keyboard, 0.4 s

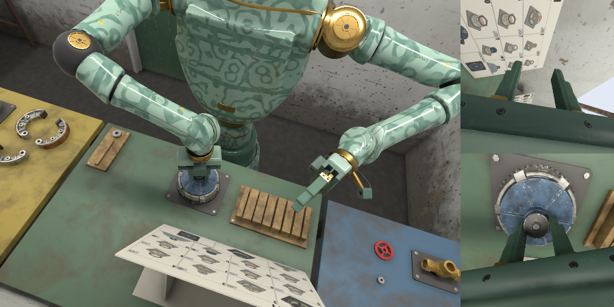R -18 718 381, 0 100 0, 100 0 9, 33. L 209 547 234, -74 17 -66, -12 -99 -12, 44. Base. Camera 807, 8 84 54, 99 -10 0

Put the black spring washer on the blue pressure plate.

R> f1 z17
